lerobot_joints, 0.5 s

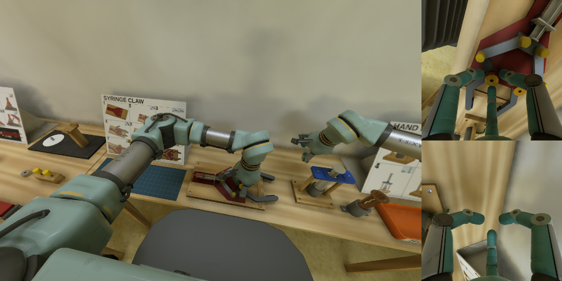R joints 92 56 -99 108 -141 84 -121, 572 -324 120, 44 -8 -89, 80 -42 43, 29, tips 0 -22 133, 19 11 132, -19 11 133. L joints 79 5 -90 104 -138 112 118, 390 -63 59, 0 0 -100, 56 83 0, 32, tips 0 24 146, 21 -12 147, -21 -12 146. Torso joints 345. Base. Camera 107 12 580, 70 12 -71, 17 -98 0
{"right_j1.pos": 92.1, "right_j2.pos": 55.8, "right_j3.pos": -99.3, "right_j4.pos": 107.9, "right_j5.pos": -140.8, "right_j6.pos": 84.4, "right_j7.pos": -120.6, "right_grip.pos": 20, "right_thumb_x.pos": 0.0, "right_thumb_y.pos": -22.5, "right_thumb_z.pos": 132.8, "right_index_x.pos": 19.4, "right_index_y.pos": 10.9, "right_index_z.pos": 132.3, "right_middle_x.pos": -19.4, "right_middle_y.pos": 11.1, "right_middle_z.pos": 132.6, "left_j1.pos": 78.7, "left_j2.pos": 4.8, "left_j3.pos": -90.1, "left_j4.pos": 103.9, "left_j5.pos": -138.1, "left_j6.pos": 112.0, "left_j7.pos": 118.3, "left_grip.pos": 23, "left_thumb_x.pos": 0.0, "left_thumb_y.pos": 23.8, "left_thumb_z.pos": 146.2, "left_index_x.pos": 20.5, "left_index_y.pos": -12.2, "left_index_z.pos": 146.5, "left_middle_x.pos": -21.1, "left_middle_y.pos": -12.0, "left_middle_z.pos": 146.4, "t1.pos": 344.8, "forward.pos": 0.0, "left.pos": 0.0, "turn_left.pos": 0.0}

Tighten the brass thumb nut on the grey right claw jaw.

{"right_j1.pos": 92.1, "right_j2.pos": 55.8, "right_j3.pos": -99.3, "right_j4.pos": 107.9, "right_j5.pos": -140.8, "right_j6.pos": 84.4, "right_j7.pos": -120.6, "right_grip.pos": 21, "right_thumb_x.pos": 0.0, "right_thumb_y.pos": -23.1, "right_thumb_z.pos": 132.1, "right_index_x.pos": 19.4, "right_index_y.pos": 11.1, "right_index_z.pos": 132.3, "right_middle_x.pos": -18.9, "right_middle_y.pos": 11.4, "right_middle_z.pos": 132.3, "left_j1.pos": 72.3, "left_j2.pos": 4.3, "left_j3.pos": -82.8, "left_j4.pos": 103.6, "left_j5.pos": -149.1, "left_j6.pos": 123.8, "left_j7.pos": 162.7, "left_grip.pos": 16, "left_thumb_x.pos": 0.0, "left_thumb_y.pos": 19.8, "left_thumb_z.pos": 146.2, "left_index_x.pos": 16.5, "left_index_y.pos": -9.2, "left_index_z.pos": 146.5, "left_middle_x.pos": -17.1, "left_middle_y.pos": -10.0, "left_middle_z.pos": 146.4, "t1.pos": 344.8, "forward.pos": 0.0, "left.pos": 0.0, "turn_left.pos": 0.0}
